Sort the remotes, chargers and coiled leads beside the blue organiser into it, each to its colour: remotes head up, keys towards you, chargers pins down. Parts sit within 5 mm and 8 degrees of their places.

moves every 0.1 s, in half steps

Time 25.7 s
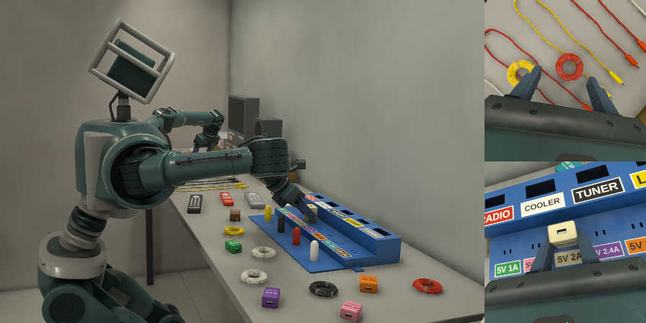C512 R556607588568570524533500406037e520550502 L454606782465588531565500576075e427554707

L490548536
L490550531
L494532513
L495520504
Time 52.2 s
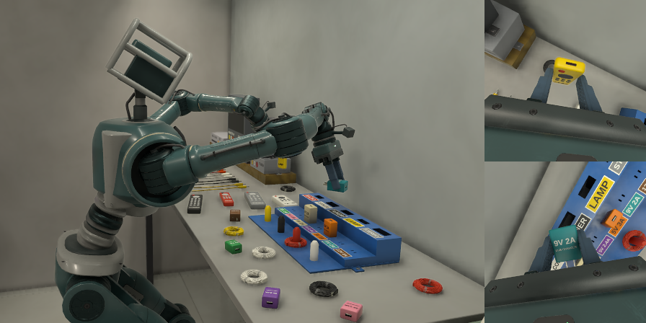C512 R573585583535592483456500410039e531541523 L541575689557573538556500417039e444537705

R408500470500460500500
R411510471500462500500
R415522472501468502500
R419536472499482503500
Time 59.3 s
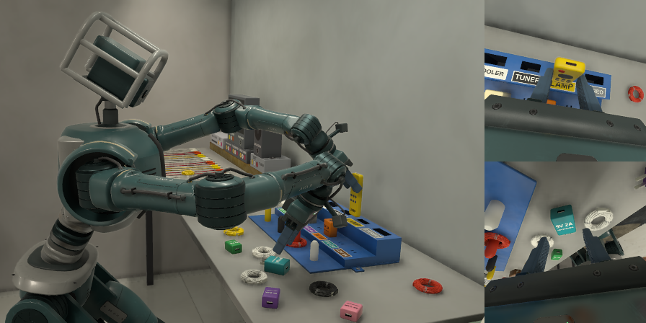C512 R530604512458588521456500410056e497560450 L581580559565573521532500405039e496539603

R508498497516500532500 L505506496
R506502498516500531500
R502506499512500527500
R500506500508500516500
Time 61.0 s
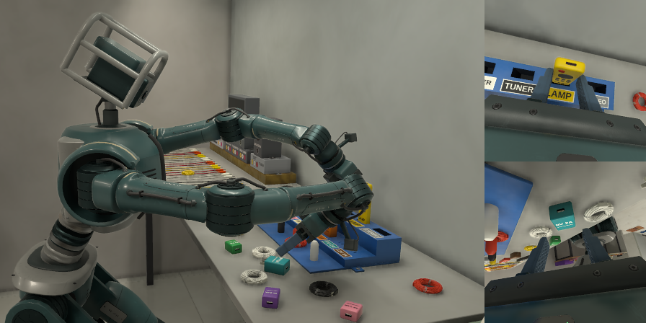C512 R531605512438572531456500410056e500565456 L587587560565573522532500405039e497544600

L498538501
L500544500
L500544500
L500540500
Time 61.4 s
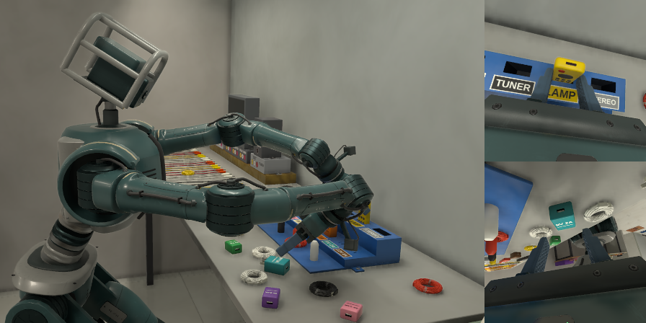C512 R531605512438572531456500410056e500565456 L587595560565573522532500405039e498548600

L500528500
L500518500
L500510500
hold
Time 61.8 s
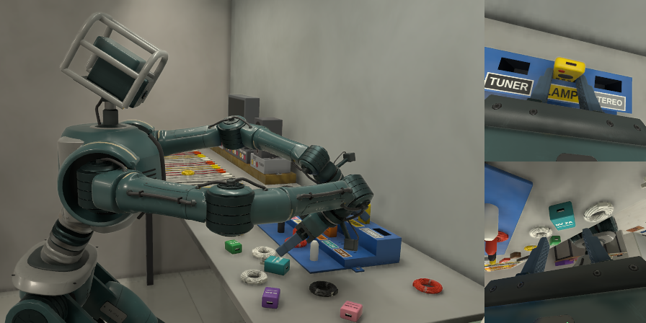C512 R531605512438572531456500410056e500565456 L587599560565572522532500405039e498550601

hold
R489526504498498501500 L500502500500500500513
R479550508
R477554508
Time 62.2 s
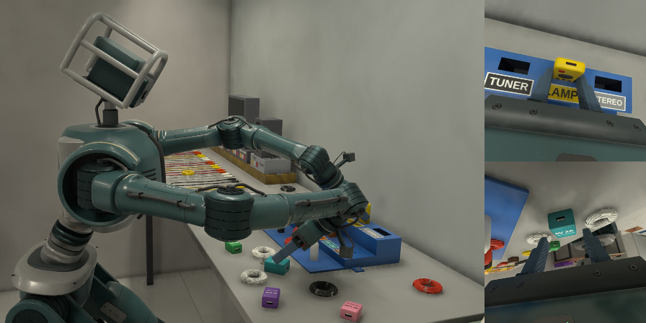C512 R528612513437572529457500410056e500567455 L587599560566572522532500405039e498550601

R483542506
R489530506
R493520505
hold
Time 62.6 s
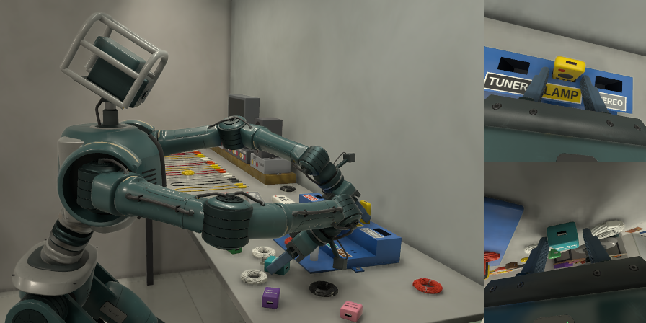C512 R526617514437572529457500410056e499570454 L587599560565572522532500405052e498550601

R500504500
hold
hold
R500500500500500500460 L500498500500500500512
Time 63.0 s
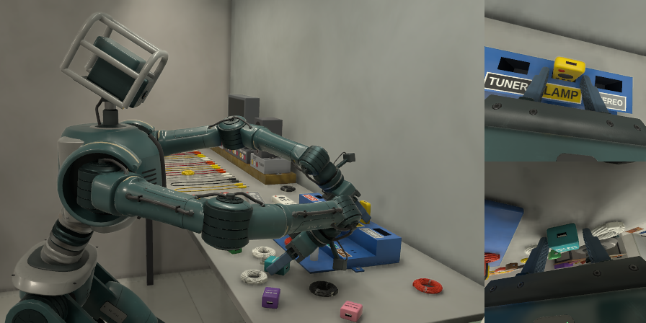C512 R526617514437572530457500410055e499570454 L587599560565572522532500405052e498550601

R500498500500500500460
R500498500500500500460
R500500500500500500460
R500500500500500500490
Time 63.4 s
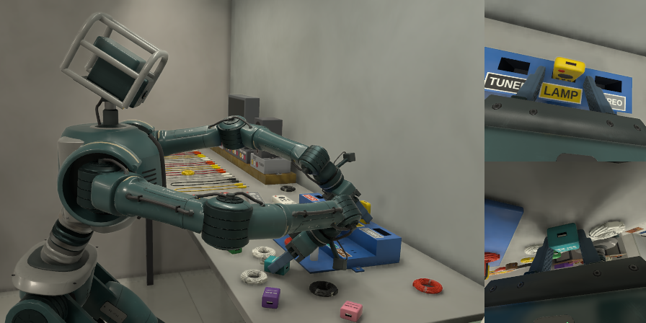C512 R526617514437572529457500410039e499570454 L587599560565572522532500405064e498550601

R500488500499498498490 L490490497
R499472498496496495490 L478476491
R504460499492492484500 L464466501498494505500
R509456501488486474500 L457470516494486513500
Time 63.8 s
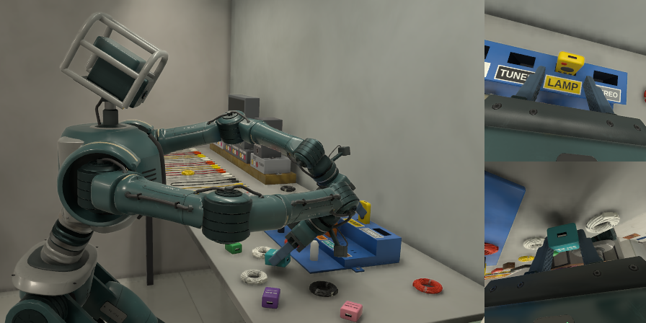C512 R526611514442578524461499408039e499567453 L582594560563574523534500406064e498546602

R517456505488484468500e505452507 L456478537492478520500
R521458509488482468500e504454511 L456488555490474525500
R528462513488482468500e508454521 L457496563488472526500
R532466518489482466500e508462523 L460500566486472525500
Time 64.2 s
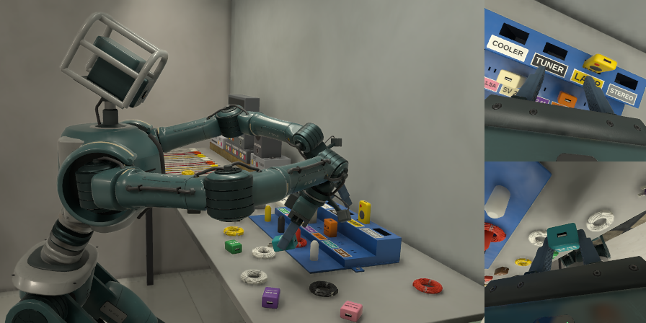C512 R531603516460591510473499404039e500558456 L573592571545585527551500414064e497542610

R535468521491482465500 L463500567486472525500
R538472522491482465500 L465502566485472523500
R541476525493482464500 L467504566483472523500
R545478528496482465500 L467504566480472522500
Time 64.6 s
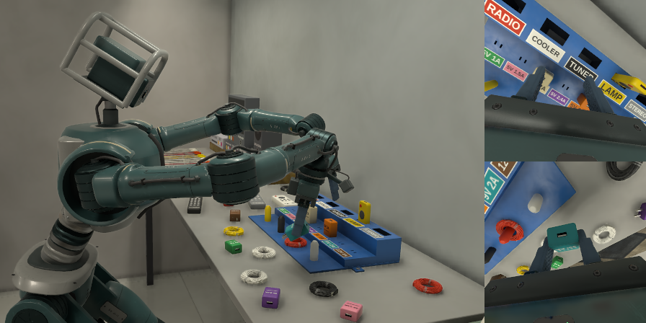C512 R540597521484599502486499401039e502551461 L565592585525594522568500426064e495542621

R545480530496482465500 L467504566480472520500
R545484530496484465500 L469506565480472520500
R546486532497482463500 L470506564479472518500
R549490533499482464500 L472506564478472517500
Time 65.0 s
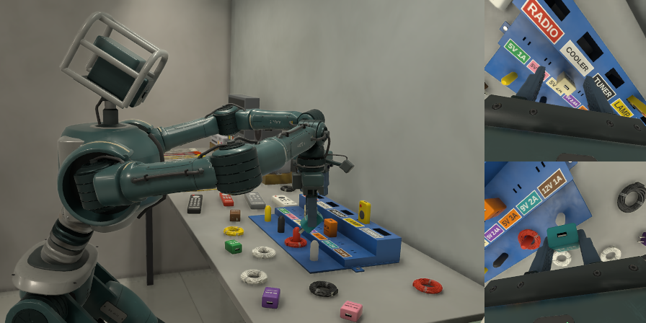C512 R549594528509600499499499400039e503548465 L558593598509599511581499442064e492544633

R549492533501482463500e502490512 L472504564476472517500
R549494533501482463500e502490510 L472504564476472515500
R547498536501482463500e501494508 L474504563475472513500
R547502536504484464500 L474506563475472513500
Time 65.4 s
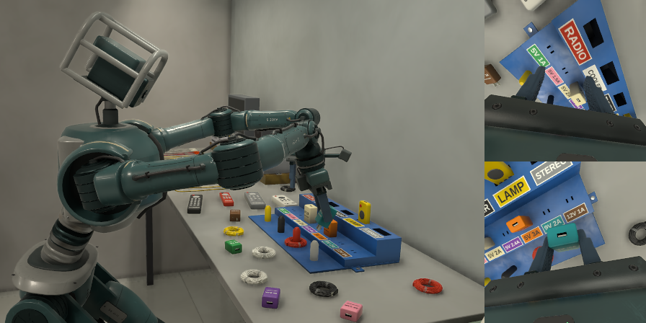C512 R559593535534594503512499401039e503546468 L553594612498600493591499459064e487548645

R545508537507482466500 L476508562474472512500
R545512535507482466500 L479506563474472510500
R541518532506482464500 L479506563473472508500
R536524529508484463500 L480506563475472507500
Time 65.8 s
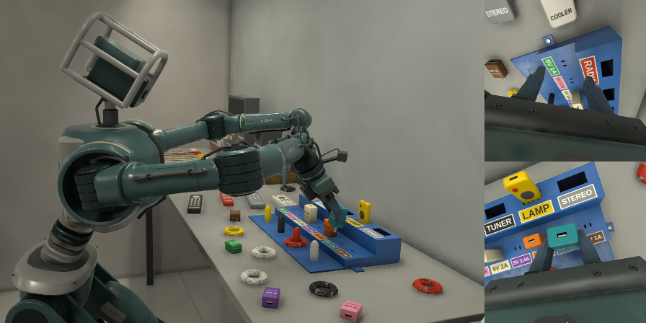C512 R568596543556582513524498403039e504550468 L548596625495596473598500479064e480552656

R529532521509484467500 L480508563474472505500
R521534516509484471500 L480508563472472504500
R510528509508488480500 L482510566471472502500
L483510564472472500500e455516540
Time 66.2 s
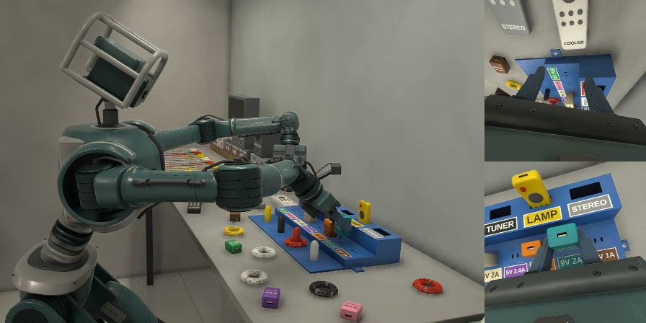C512 R572602546568570523533499406039e504556464 L544598638500589454600500500064e470558666

L485510563472472500500
L484510566471472498500
R502500499 L486516565473474497500
L487520564473474495500
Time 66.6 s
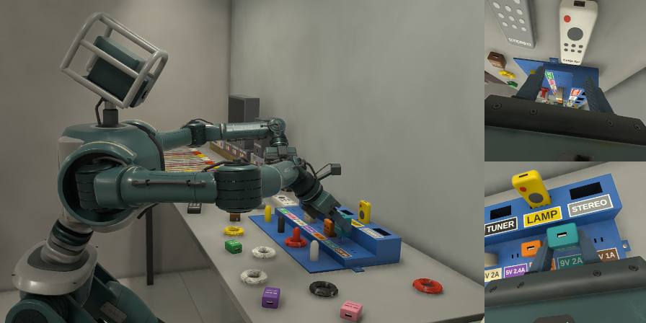C512 R572602546568570523533499406039e504557464 L540600652513578438598500520064e461562673

L490524555475474494500
L494530541479478495500
L498522522486486497500
L499512509
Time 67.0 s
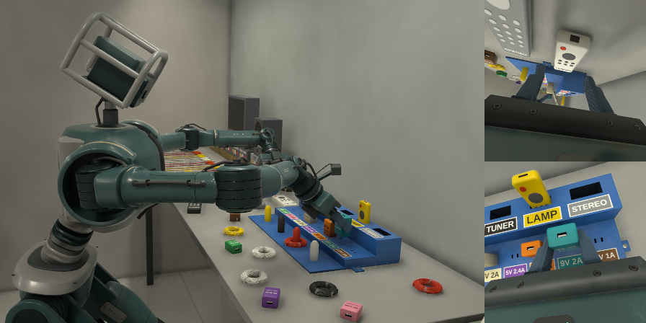C512 R572602546568570523533499406039e504557464 L539605659524568431595500533064e454566676

L500502500499498498500
hold
hold
hold
R498502501499500498500
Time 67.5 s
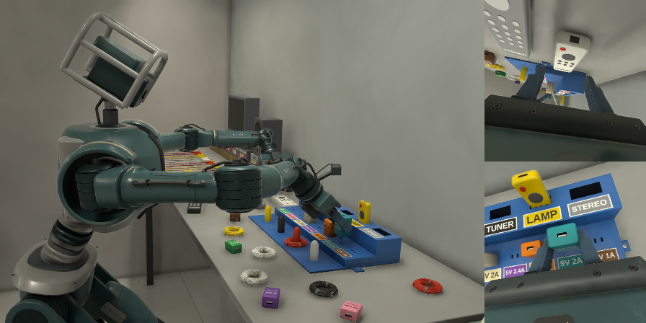C512 R572602546568570523533499406039e504557464 L539605659525568431594499533064e453567677

R499506503
R499512503
R500512500
R500512500e501498502
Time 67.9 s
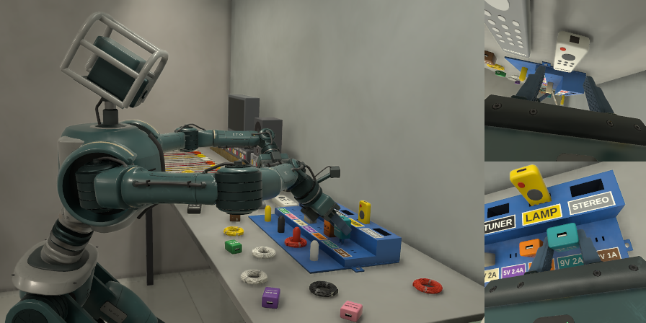C512 R572604546568569523533499406039e504558464 L539605659525568431594499533064e453567677

R500512500
R500512500
R499512498
R501512497
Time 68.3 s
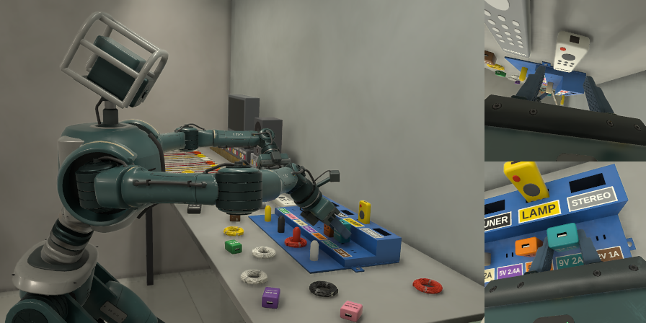C512 R572606546568569523533499406039e504558464 L539605659525568431594499533064e453567677

R500512500
R500510500
hold
hold
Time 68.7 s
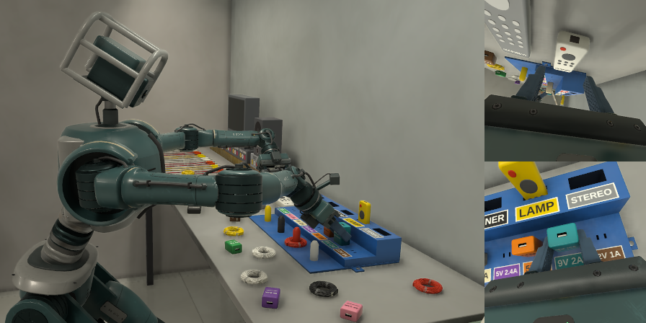C512 R572608546568569523533499406039e504559464 L539605659525568431594499533064e453567677

R500502500498500501510 L505524490501500502500
R500502500498500501507 L508548480
L509554478
L506542483
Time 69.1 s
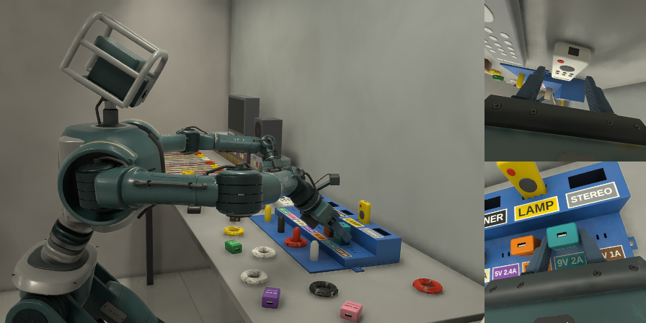C512 R572608546568570523533498406046e504559464 L540613656524569431594500533064e455569676

L504528488
L501520491
L500510496
hold
